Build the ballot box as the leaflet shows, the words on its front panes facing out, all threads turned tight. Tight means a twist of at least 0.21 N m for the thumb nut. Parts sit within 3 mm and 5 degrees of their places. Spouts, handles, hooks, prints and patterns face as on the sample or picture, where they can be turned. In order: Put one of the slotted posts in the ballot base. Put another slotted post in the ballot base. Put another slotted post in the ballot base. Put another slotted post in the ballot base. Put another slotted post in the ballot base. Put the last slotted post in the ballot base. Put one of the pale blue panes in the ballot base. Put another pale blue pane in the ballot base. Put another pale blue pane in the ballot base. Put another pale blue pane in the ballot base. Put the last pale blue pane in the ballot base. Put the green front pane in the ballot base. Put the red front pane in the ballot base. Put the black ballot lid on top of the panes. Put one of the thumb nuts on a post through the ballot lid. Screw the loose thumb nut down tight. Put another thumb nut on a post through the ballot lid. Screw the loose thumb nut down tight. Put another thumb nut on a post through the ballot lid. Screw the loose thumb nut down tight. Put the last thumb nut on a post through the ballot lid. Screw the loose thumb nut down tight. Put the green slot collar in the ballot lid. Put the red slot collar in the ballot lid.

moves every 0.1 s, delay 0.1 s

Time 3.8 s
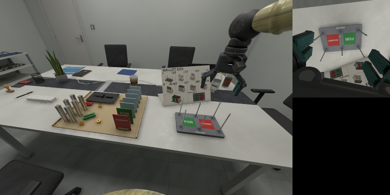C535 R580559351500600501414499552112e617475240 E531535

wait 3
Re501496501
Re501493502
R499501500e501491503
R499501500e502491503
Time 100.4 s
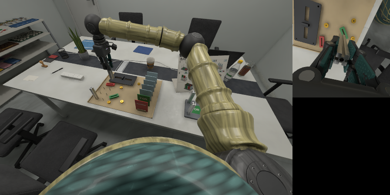C551 R444601399499600501473501404021e562562379 E485551

R555501490e556502493
R556500491e554503491
R556500491e553506489
R556501490e554504486
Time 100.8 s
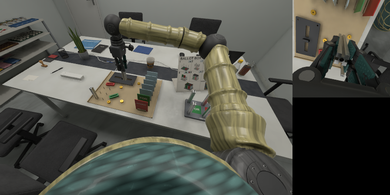C551 R468601395499600501473501404021e586562375 E485551

R555502490e554502483
R555501490e552504481
R556501490e553505478
R555501491e551505476
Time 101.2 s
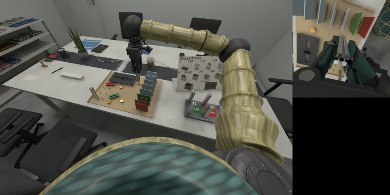C551 R492601391499600501473501404021e609564367 E485551

R555501490e551506473
R555500490499499500500e549504470
R555500491e549504467
R555500491e547504465
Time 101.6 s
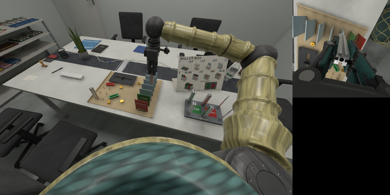C551 R517601386499600501474500403021e630566354 E485551

R555501490e544503463
R554501490e542503461
R554500490e540504459
R555499491e538505457
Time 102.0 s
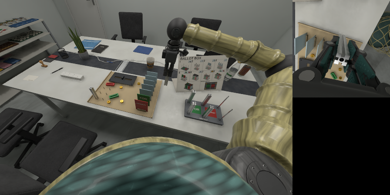C551 R541601382499600500474500403021e650567336 E485551

R555500490e536506455
R554500491
R554499491
R553499490
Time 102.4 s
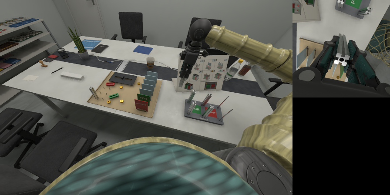C551 R565601378499600500474500403021e665569315 E485551

R553499490
R554499491
R554500491
R554500491
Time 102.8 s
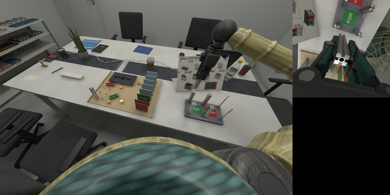C551 R589601374499600500474500403021e675572294 E485551

R554499491500500500500e513504454
R553499491
R553499491
R553499491
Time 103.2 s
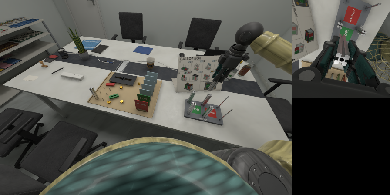C551 R613602370498600500474500403021e680575274 E485551

R554499491
R552500491
R543501492
R532502494
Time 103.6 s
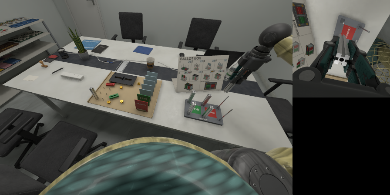C551 R635602365498600500474500404021e682577260 E485551

R519505497
R507508498
R499505499
hold
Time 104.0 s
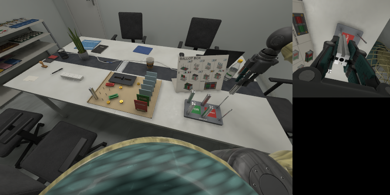C551 R640606364499600500474500404021e680578255 E485551

hold
hold
hold
R496498499
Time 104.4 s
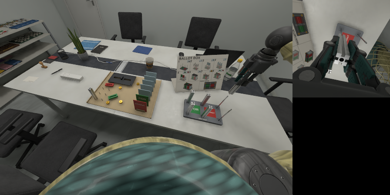C551 R638605363499600500474500404021e678578256 E485551

R495498499
R494498499
hold
hold
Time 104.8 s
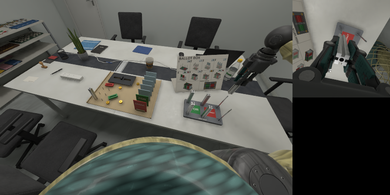C551 R636604363499600500474500403021e678578256 E485551

hold
hold
R502505500e500507497
R503510501
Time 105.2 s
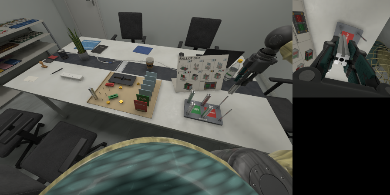C551 R638604364499600500474500404021e680578256 E485551

R504515501500501500500
R504517500
R503516500500501500500
R502511500
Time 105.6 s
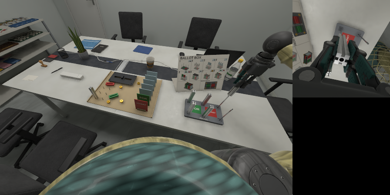C551 R641610364499600500473500404021e682578255 E485551

R501505500
hold
hold
hold
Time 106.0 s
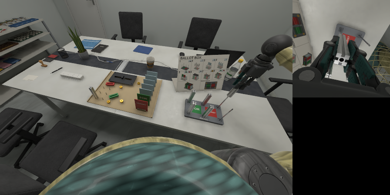C551 R641612364499600500472500404021e682579254 E485551

hold
hold
R499499499
R500499500
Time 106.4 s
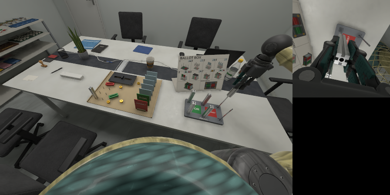C551 R641612364499600500472500404021e681579254 E485551

hold
hold
R499504499
R499511499
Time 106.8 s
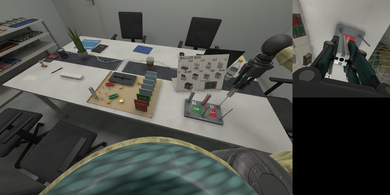C551 R641612364499600500472499404021e681579254 E485551

R500519499
R500524500
R500527500
R500528500
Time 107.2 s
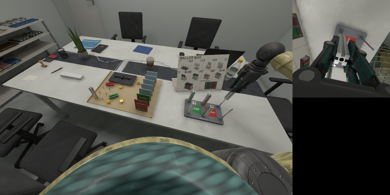C551 R641622364499600500472499404021e682579252 E485551

R500528499
R501528499
R501528500
R501528500
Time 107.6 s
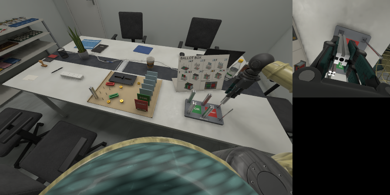C551 R642634365499600500472500404021e683579252 E485551

R501529500
R502527500
R502521500
R502514500
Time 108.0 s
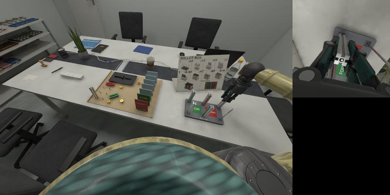C551 R642646365499600500472500404021e683578252 E485551

R502510500
R502507500
R502504500
hold
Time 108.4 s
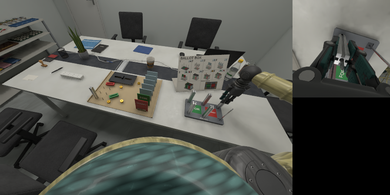C551 R642649365499600500473500404021e683578253 E485551

hold
R500500500500500500500
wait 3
R499499500
hold
hold
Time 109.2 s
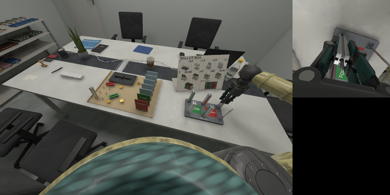C551 R642649365499600500472500404021e682578253 E485551

hold
hold
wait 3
R499499500500500500521
R500500500
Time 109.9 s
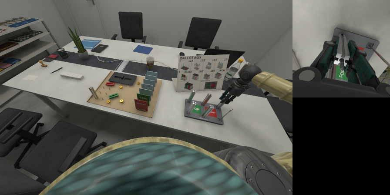C551 R641649365499600500472500404021e682578252 E485551

R501501500500500499500
hold
R499500499
hold
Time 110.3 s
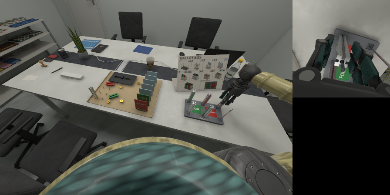C551 R642649365500600500472500404043e681578252 E485551

hold
hold
hold
R499500500
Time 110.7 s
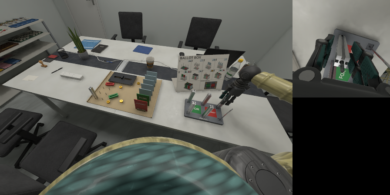C551 R641649364500600500472500404043e681578252 E485551

hold
hold
hold
R499494499
R499486499
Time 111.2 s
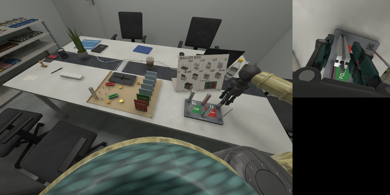C551 R641649364500600500472500404043e680578252 E485551

R499474500
R499463500
R497459501
R493461501
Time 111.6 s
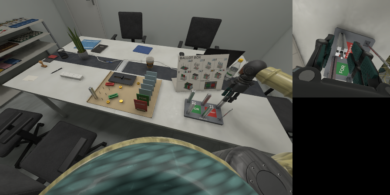C551 R640636364500600500472500404043e680579251 E485551

R483472502
R472484503
R460493504
R451498504
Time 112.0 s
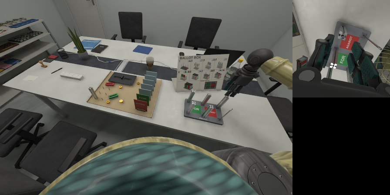C551 R632626365500600500472500404043e680578258 E485551

R446501505
R446501505
R446501505
R447501505
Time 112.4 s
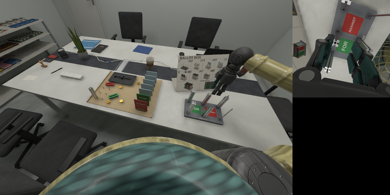C551 R609626368500600500472500404043e679577274 E485551

R448501506
R448501506
R449501505
R449501505
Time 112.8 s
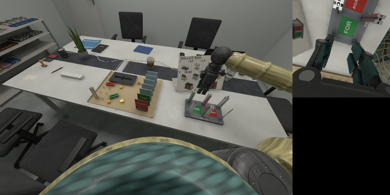C551 R587626371500600500472500404043e675574293 E485551

R446500505500500500500
R445499505e477495550
R445499505e473497550
R447500505
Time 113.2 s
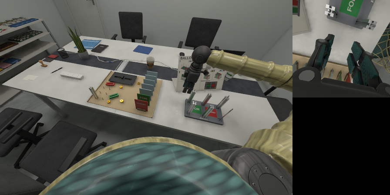C551 R564626374500600500472500404043e665571315 E485551

R447500506
R447500506
R446500505e463498545
R447500504
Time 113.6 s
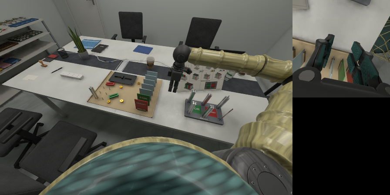C551 R540626376500600500472500404043e650569336 E485551

R447501505
R447500506e458496538
R446500505500500500500e455499537
R447500505e454497534
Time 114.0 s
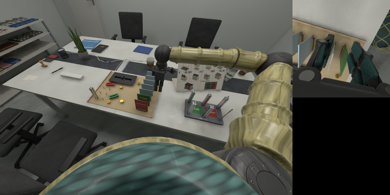C551 R517626379500600500472500404043e631567354 E485551

R447500505e451498532
R447501505e453498528
R446501505e451498526
R446500506e449500524
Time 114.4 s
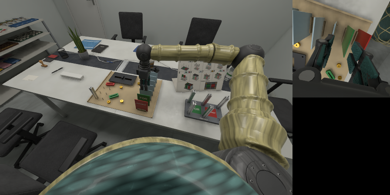C551 R493627381500600499472499404043e608566367 E485551

R447500506e449500521
R447501505e449500518
R447500505e450498515
R447499506e448499513
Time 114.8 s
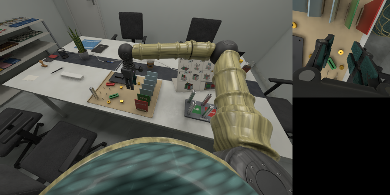C551 R469627384500600499472499404043e585566376 E485551

R447499506e448501511
R447500506e449499508
R447501506e448501506
R447500506e447503504
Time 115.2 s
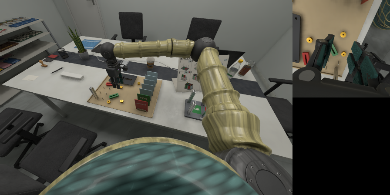C551 R446627387500600499472499404043e562565380 E485551

R447499506e449499501
R447502505e447502499
R447500507e447502497
R447500507e449499494
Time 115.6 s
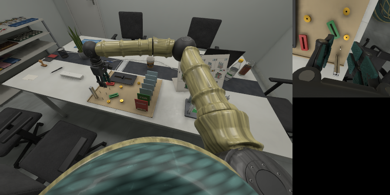C551 R422628389500600499472499404043e538567379 E485551

R450501506e450501492
R454501505e453505491
R464505505e463506492
R475512504e475507493
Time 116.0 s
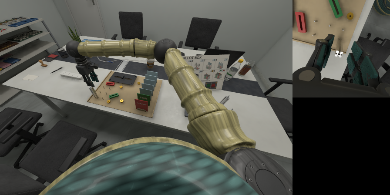C551 R401628391500600498472499404043e518568376 E485551

R487514503e487507497
R496512502e496507499
R499506501
R500504499501500500500
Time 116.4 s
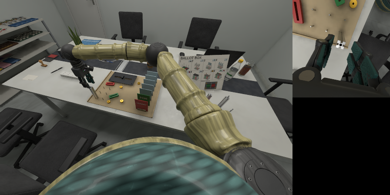C551 R396632392500600499472499404043e514569375 E485551

R500497501
hold
hold
hold
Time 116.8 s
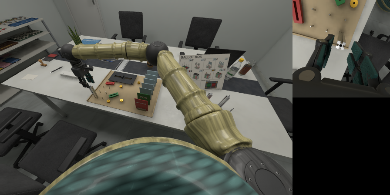C551 R396632392500600500472500404043e514568375 E485551

R501501501
hold
hold
R500500500
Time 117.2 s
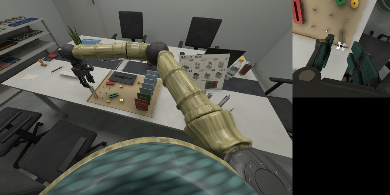C551 R396632392500600500472500404043e515568375 E485551

hold
hold
R500504500
R499510500
R497518500
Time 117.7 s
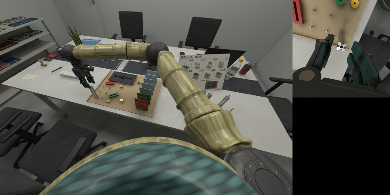C551 R396634393500600500472500404043e514569375 E485551

R497523499500499500500
R498526499
R500525500
R500518500
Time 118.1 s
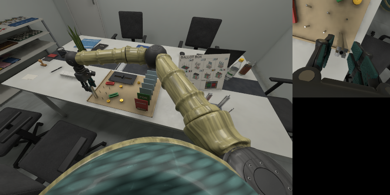C551 R395645392500600500473500404043e513573374 E485551

R500512500
R500506499e500508499
Re502507500
hold
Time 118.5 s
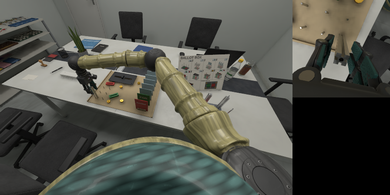C551 R395651392500600500473500404043e513579374 E485551

R500501500500500500460
R500499500500500500460
R500499500500500500460
hold
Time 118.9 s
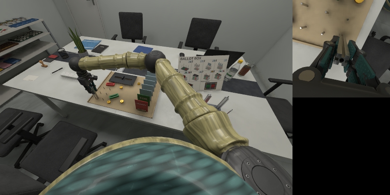C551 R395652392500600500473500404021e513579374 E485551

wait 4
R500499499
hold
hold
hold
R499496500
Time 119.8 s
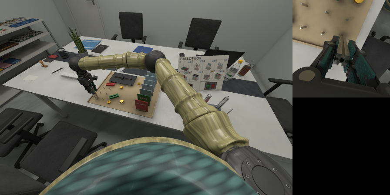C551 R395652392500600500473500404021e513579374 E485551

R499493500
R500491500
R500491500
R500490500
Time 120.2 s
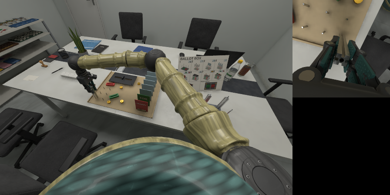C551 R395648392500600500473500404021e513577374 E485551

R500490499
R500490499
R500491500e500498500
R500489500e501498501
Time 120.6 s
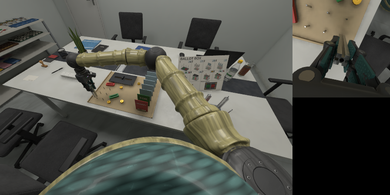C551 R395644392500600500473500404021e513575374 E485551

R500486500e502493500
R500475500e502486500
R500465500e500483500
R501454500e502476499
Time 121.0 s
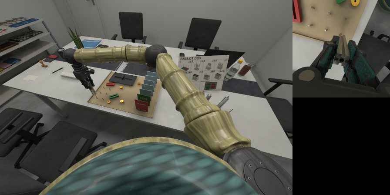C551 R395634392500600500473500404021e514570374 E485551

R503449499e504472499
R510448498e508475501
R518449498e517475503
R530461497e529479505
